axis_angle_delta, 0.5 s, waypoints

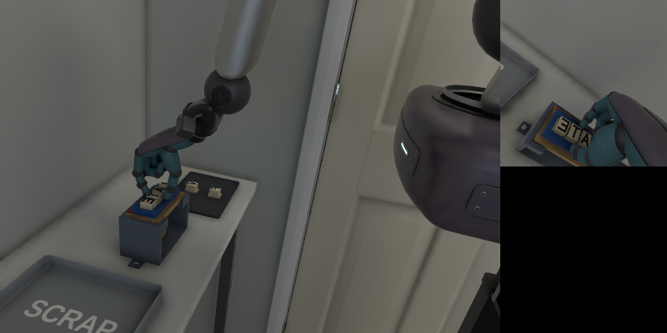R 527 -66 114, 0 0 -100, 100 5 0, 15, tips 15 26 125, 16 68 125, 6 44 71, -10 41 63, -22 40 57. Base. Camera 223 472 465, 22 -88 -42, -95 -29 12

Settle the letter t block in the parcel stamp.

position: -0.1 0.0 0.0; rotation: -0.01 -1.00 0.06 0.1; gripper: 2.2; thumb: 0.0 -0.5 0.0; index: -0.1 0.5 0.0; middle: 0.0 0.0 0.3; ring: 0.0 0.0 0.2; little: 0.1 -0.1 0.3
